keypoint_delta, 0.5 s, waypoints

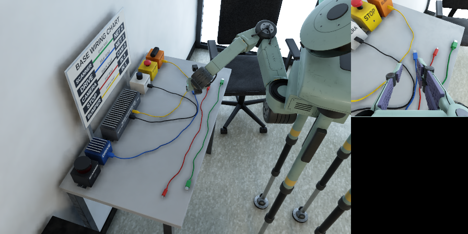R 83 999 1090, -10 80 59, 99 0 16, 34. Base. Camera 1093, 0 74 67, 100 0 0

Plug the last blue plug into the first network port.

R507523527515502506516501494 B500500500
